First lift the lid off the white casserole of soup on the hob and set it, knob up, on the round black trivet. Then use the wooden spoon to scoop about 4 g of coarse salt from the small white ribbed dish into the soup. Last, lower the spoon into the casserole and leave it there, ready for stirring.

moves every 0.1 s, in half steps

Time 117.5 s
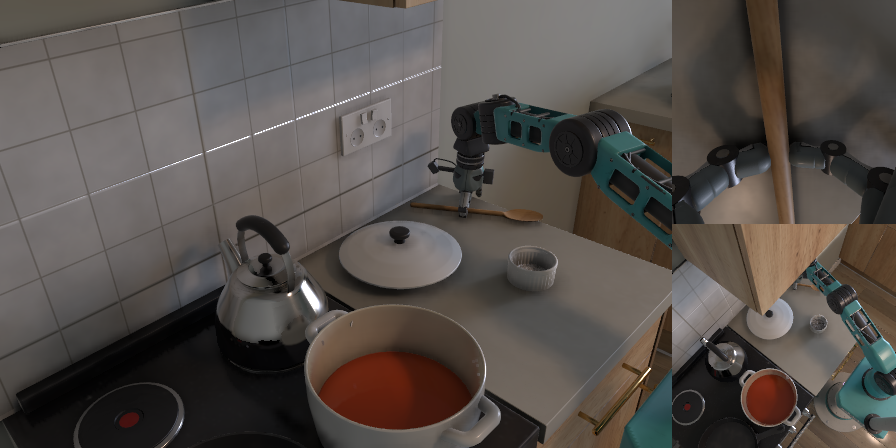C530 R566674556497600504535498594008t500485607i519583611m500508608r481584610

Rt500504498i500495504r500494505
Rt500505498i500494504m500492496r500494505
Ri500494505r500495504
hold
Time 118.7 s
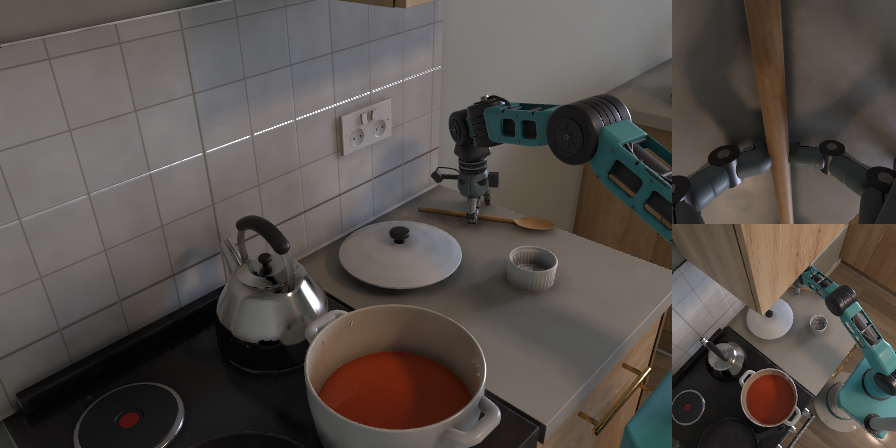C530 R570673547509600501534496594007t500486607i519579614m500508609r481576616

R514504465493502487500
R511506476495502491500
Ri500494504
R503504494496500498500
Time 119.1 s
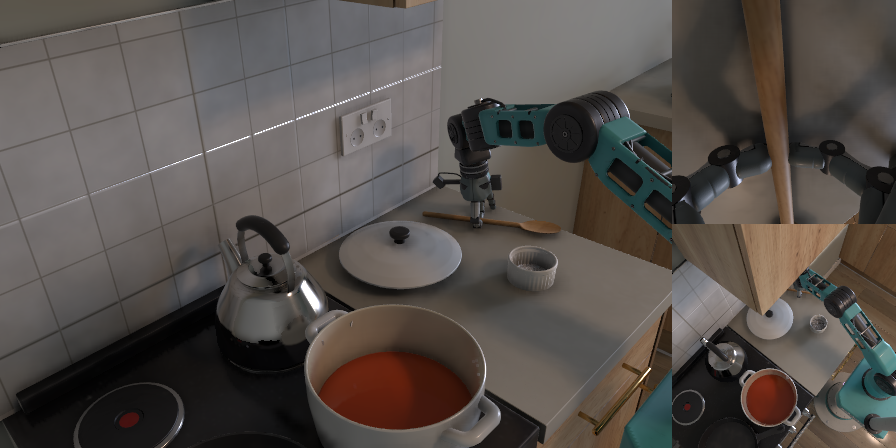C530 R572673543515599499534496594007t500486607i519581613m500508609r481574618

R502504496i500494504r500498501
hold
Rt500509496i500494504m500486491r500499500
Rt500514492i500495504m500478483
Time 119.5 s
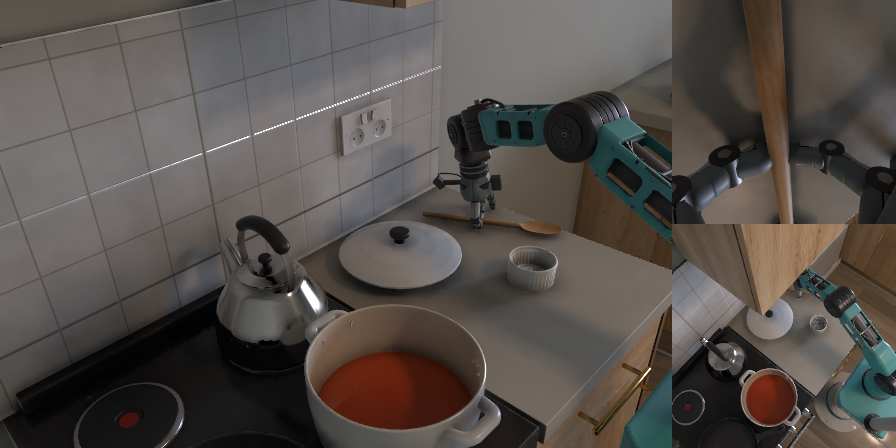C530 R572673542515599499534496594006t500487607i519581613m500507608r481574618

Rt500516490m500476480r500497502
Rt500516490m500476480r500494503
Rm500476480
Rr500495503
Ri500494505m500475479r500494503
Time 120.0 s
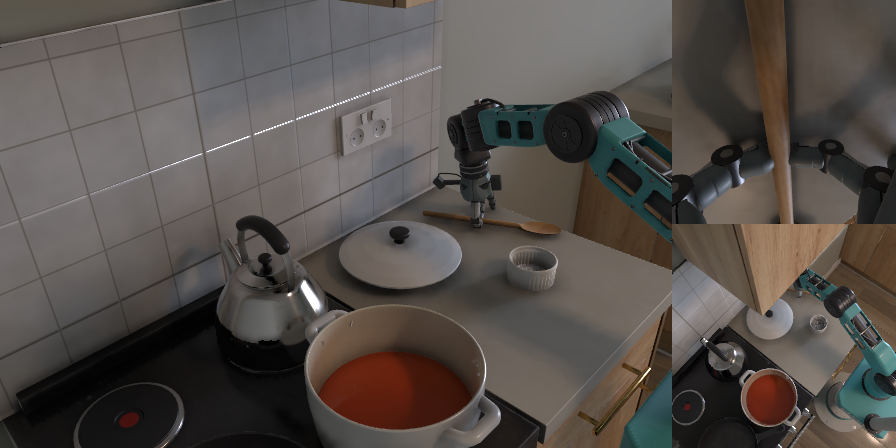C530 R572673542515599499534496594005t500488607i519581613m500507608r481573618

R501498499
R501486499
R505468493
R512450486i500497502r500496502
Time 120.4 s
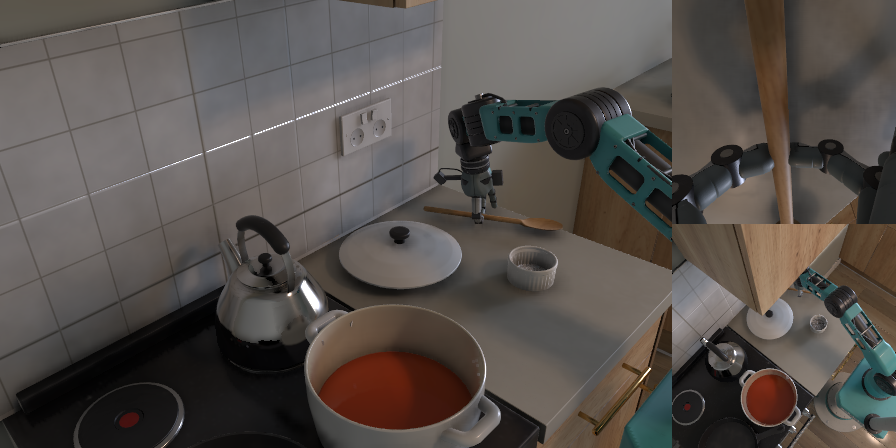C530 R572669541515599498534497594005t500488607i519574618m500507609r481567621

R518432478500502503500
R521416470502504509500
R515408467508508517500
R501412466513514526500
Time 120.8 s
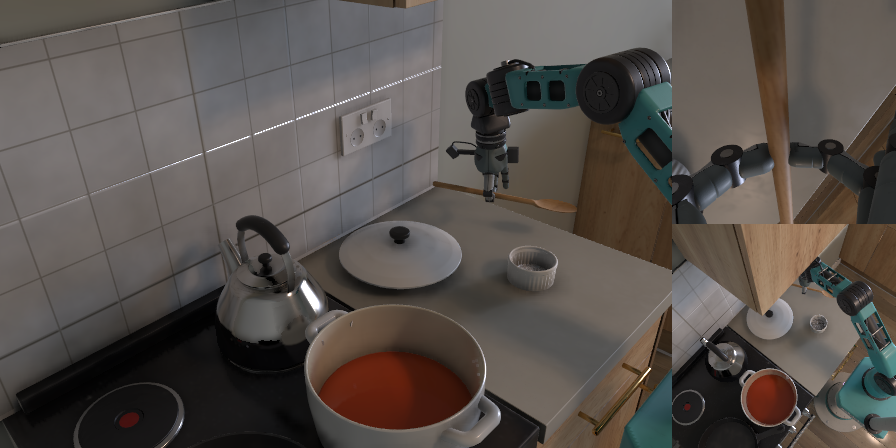C530 R576654536509600500537497593004t500488607i519572619m500507609r481565622

R490422468518518535500
R487432468520518539500
R490440466521520540500
R492446461523520539500
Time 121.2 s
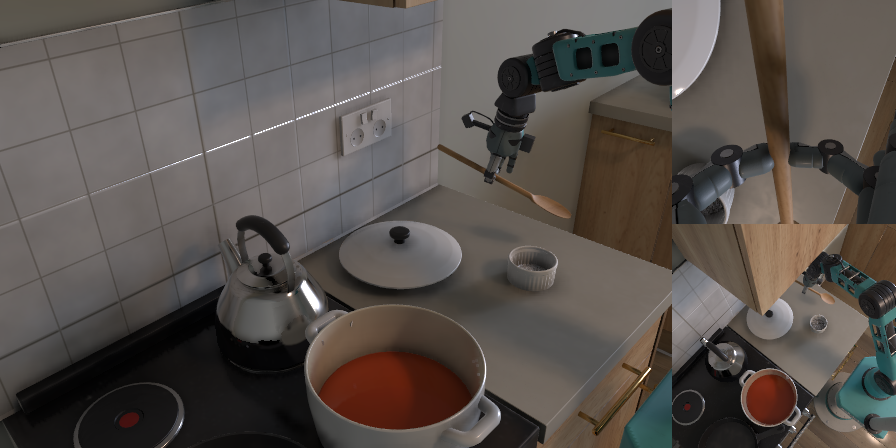C530 R573639530484598515550495586004t500488607i519572619m500507609r481565622

R495450456524520538500
R498454450524520538500
R499460446525522536500
R501466442527522535500
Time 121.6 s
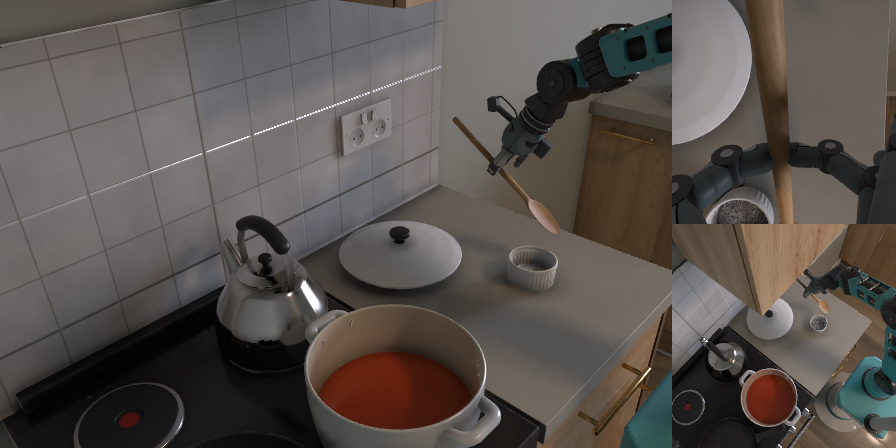C530 R572629520462586536564496577004t500488607i519572619m500507609r481565622

R502472438527520532500
R505478438526520528500
R504486445522518524500
R502490460516512518500
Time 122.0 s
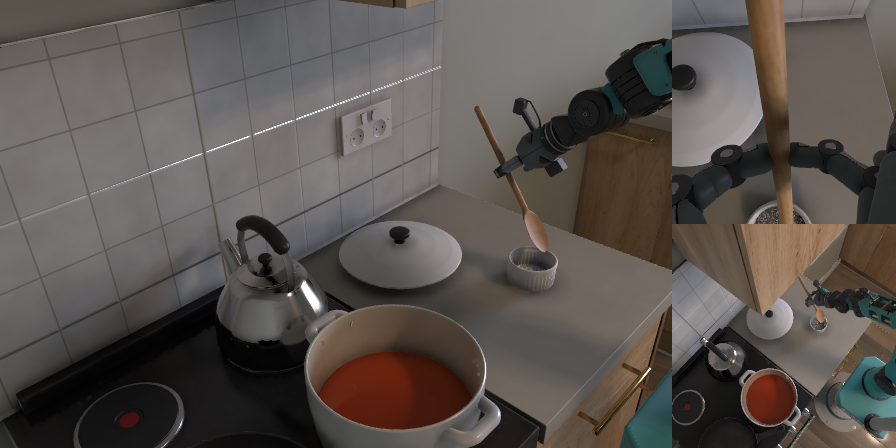C530 R572624508452568556575498566004t500488607i519572619m500507609r481565622

R501494477510508510500
R502498490
R500500497
hold
hold
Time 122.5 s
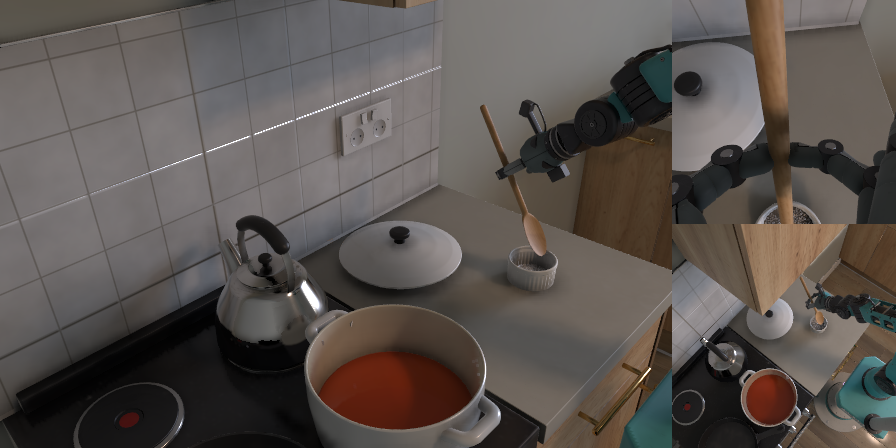C530 R572623505451563560577499564004t500488607i519572619m500507609r481565622

R494516505
R487532509
R482546513500500497500
R482548513
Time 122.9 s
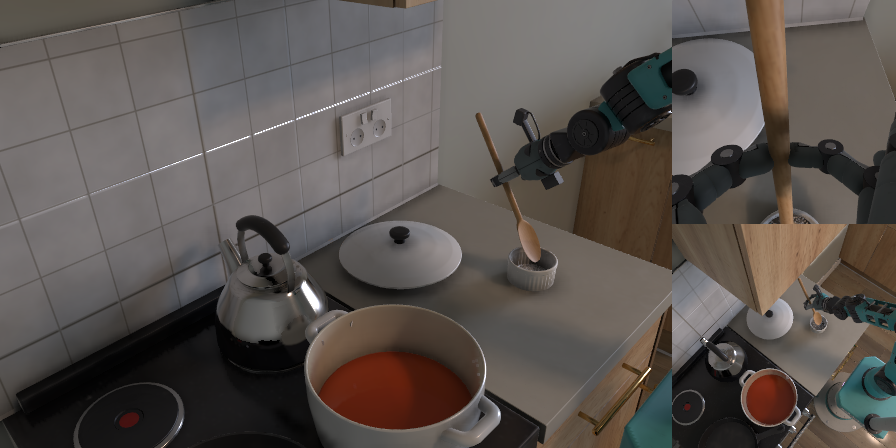C530 R570629506452564560577498564004t500488607i519573619m500507609r481565622

R485544511499500499500
R491534505
R497526503
R500522500
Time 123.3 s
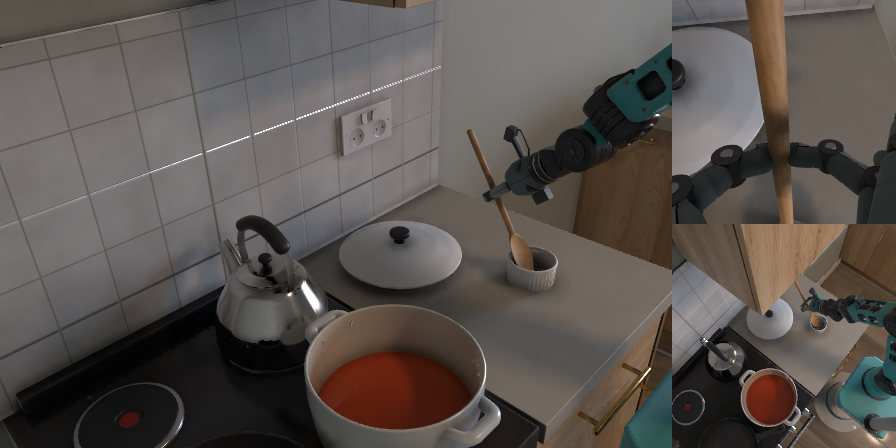C530 R568637508452565560577498564004t500488607i519573619m500507609r481565622

R500512500
hold
hold
hold
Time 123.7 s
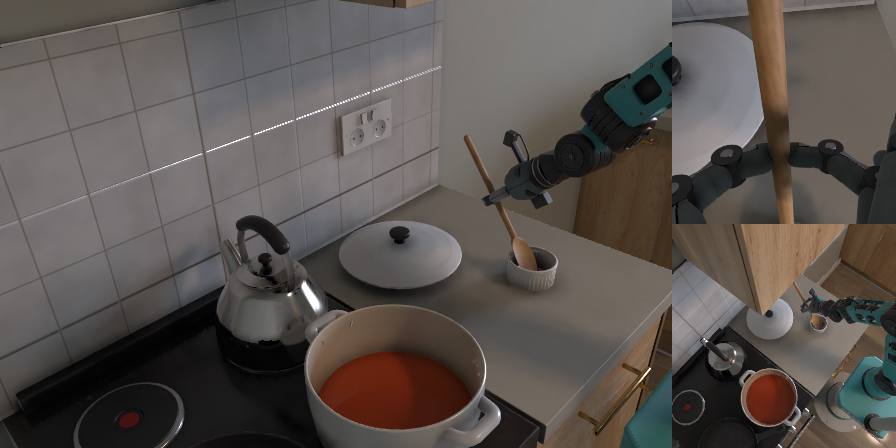C530 R568638508452565560577498564004t500488607i519573619m500507609r481565622

hold
hold
hold
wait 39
R503500497
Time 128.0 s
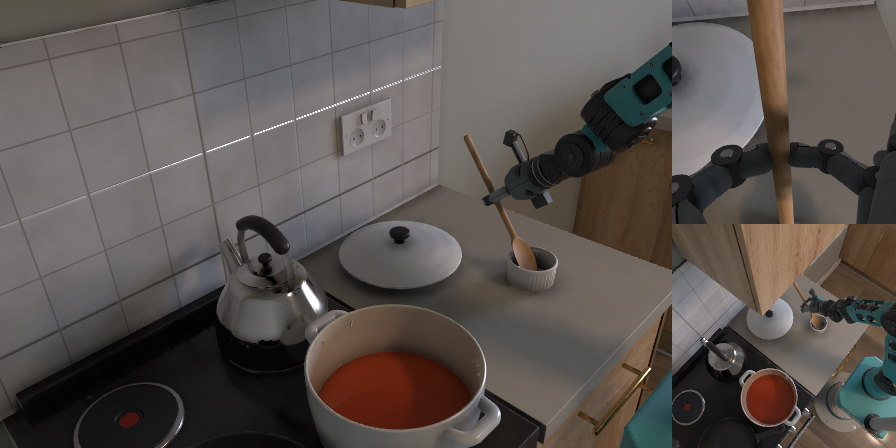C530 R568638508452565560577498564004t500488607i519573619m500507609r481565622

R512494486504500502500
R524490473508500506500
R530488464510498507500
R531490466508500509500
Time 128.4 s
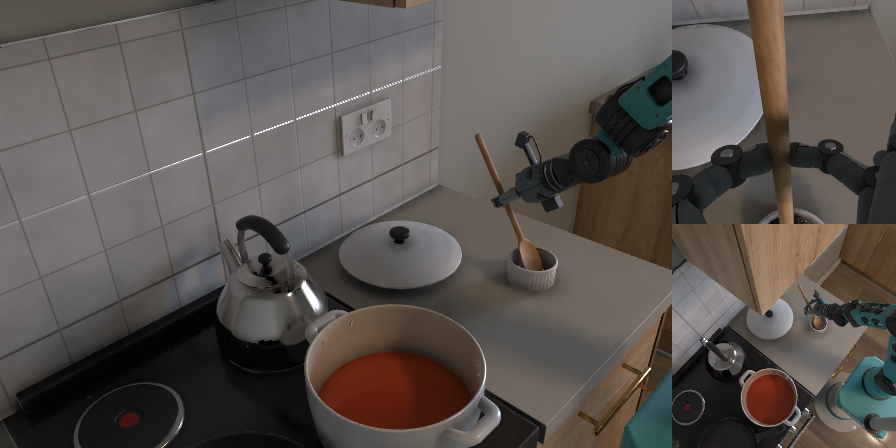C530 R571637504451561562577498564004t500488607i519573619m500507609r481565622

R531490466510500510500
R528492469511500509500
R509502489500500500500
R488516511486500488500
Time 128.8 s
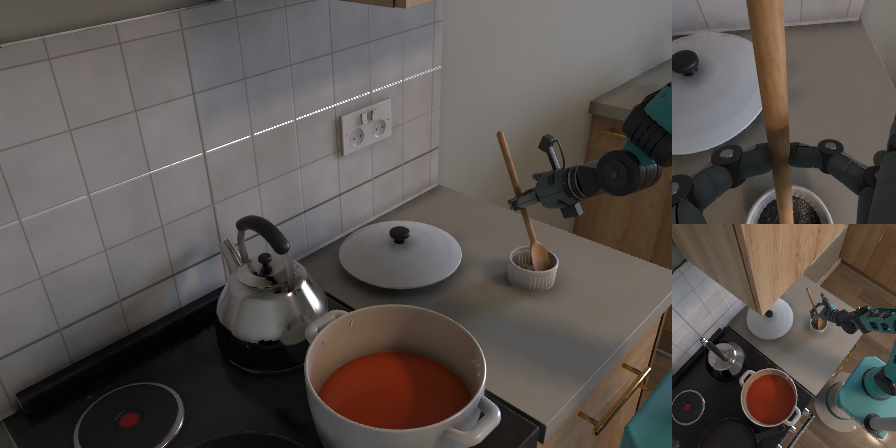C530 R577634498447554565577498563004t500488607i519573619m500507609r481565622

R476528527475500479500
R473532530471500475500
R473536530470500473500
R475536529471500475500
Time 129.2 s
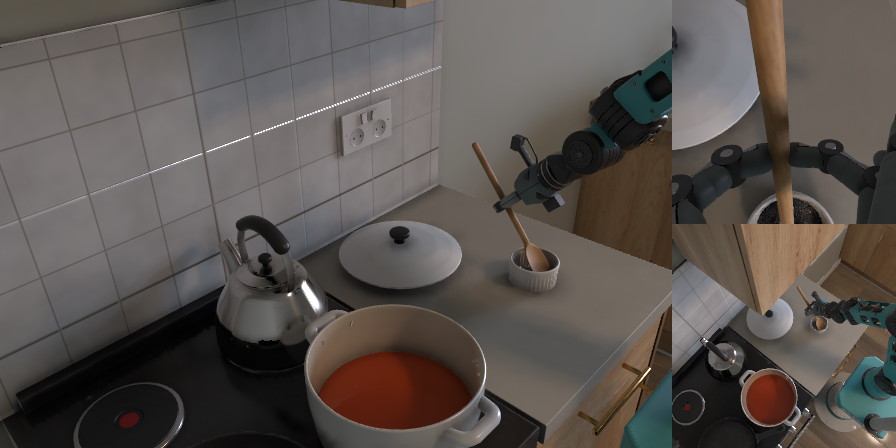C530 R571641504458573553577498564004t500488607i519573619m500507609r481565622

R478538526471500475500
R481538523473500476500
R485528516475500479500
R490518510480500481500
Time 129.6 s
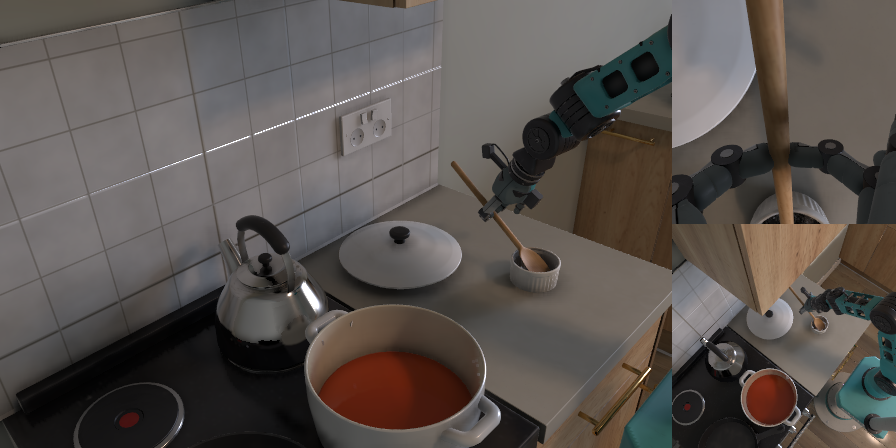C530 R568648508471588537576498565004t500488607i519573619m500507609r481565622

R493510507482500484500
R494506508484500485500
R494504508482500484500
R491506508479500484500
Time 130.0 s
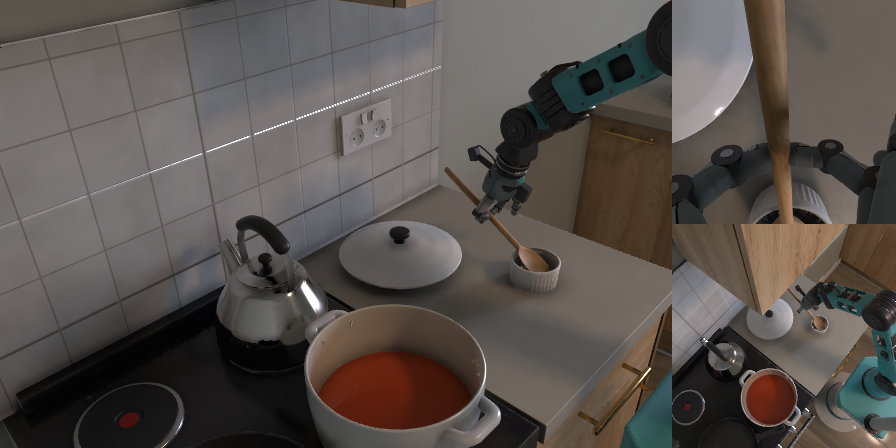C530 R567650509481594527576497565004t500488607i519573619m500507609r481565622

R488512514479500484500
R485514516478500482500
R485512516481500482500
R488506514484500485500
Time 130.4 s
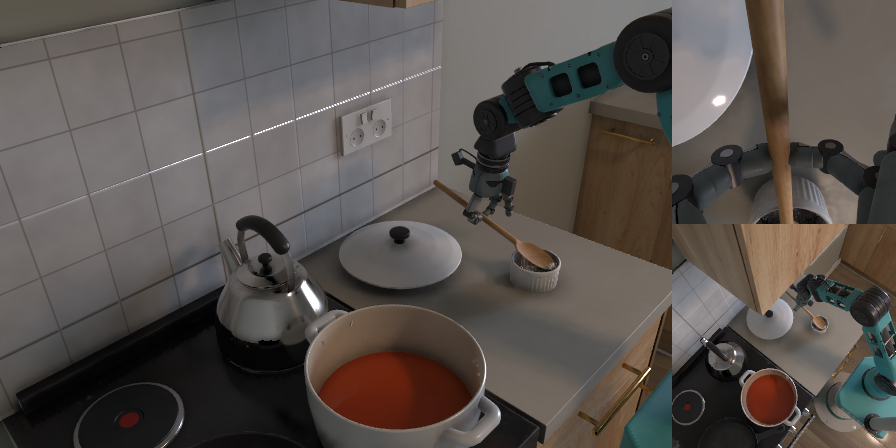C530 R564653512494599511576497565004t500488607i519573619m500507609r481565622

R491496508488500490500
R494488505490500493500
R496490504
hold
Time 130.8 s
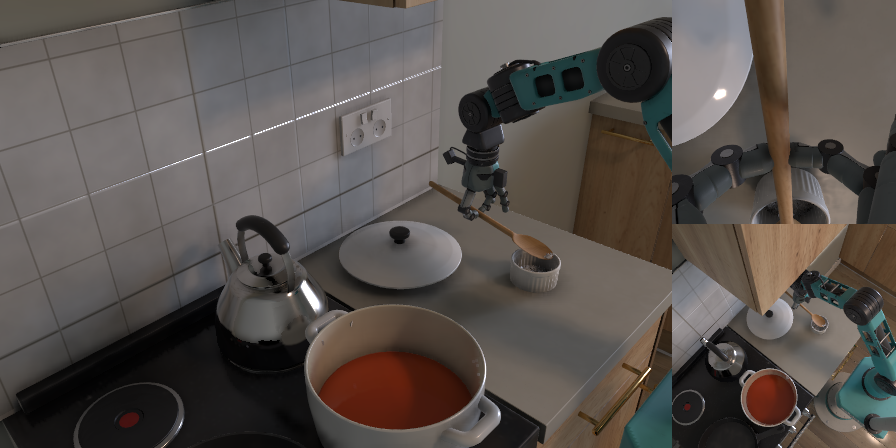C530 R563652513500600504575497566004t500488607i519573619m500507609r481565622

hold
hold
hold
hold
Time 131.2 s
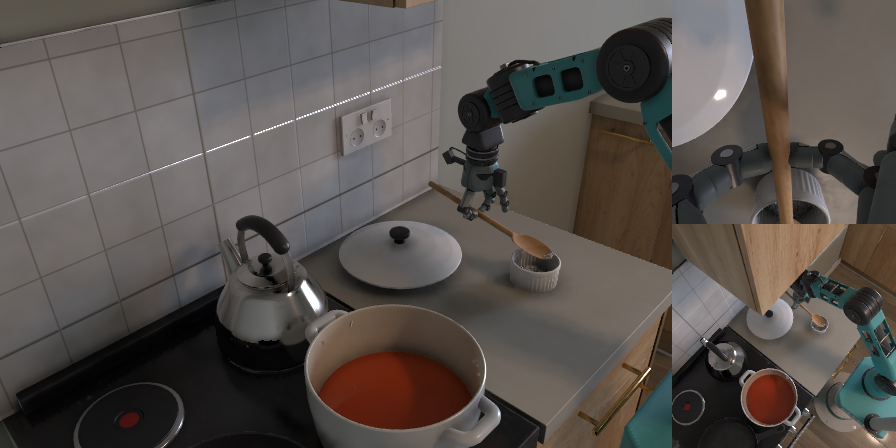C530 R563652514500600504575497566004t500488607i519573619m500507609r481565622

hold
hold
hold
hold
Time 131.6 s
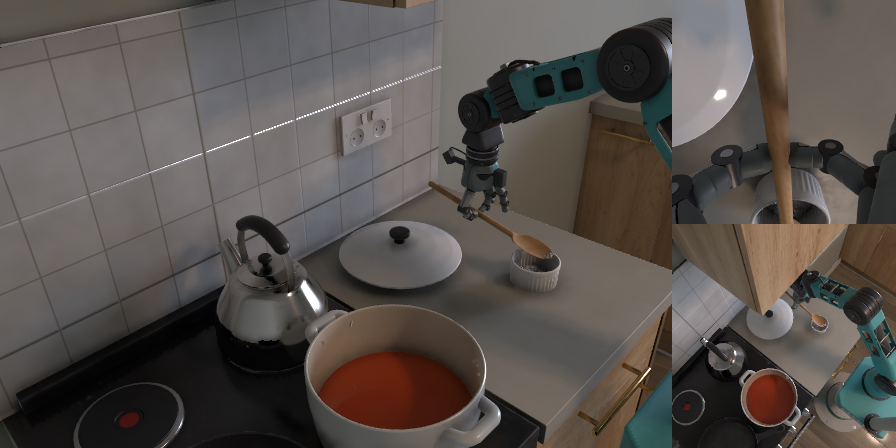C530 R563652514500600504575497566004t500488607i519573619m500507609r481565622

R499486499497500497500
R492474494495502494500
R477462475496506496500
R462456456499508499500
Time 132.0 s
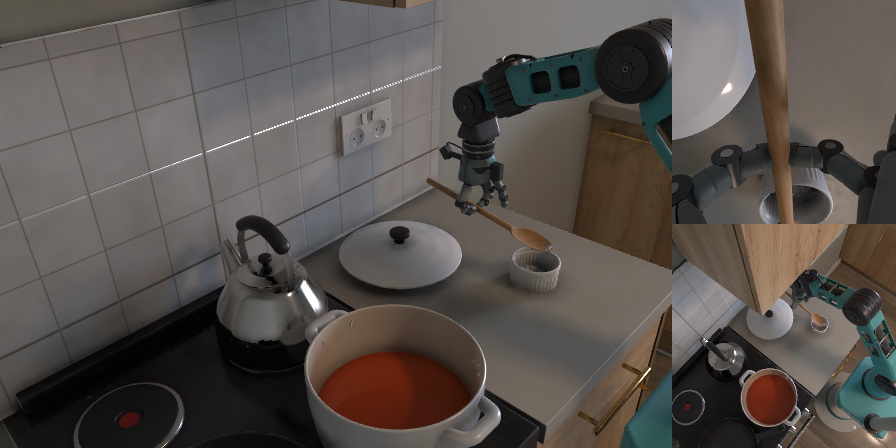C530 R562648512503600501576497565004t500488607i519573619m500507609r481565622

R454448442501510501500
R450448437500512503500
R449448433500514503500
R446452433503514503500
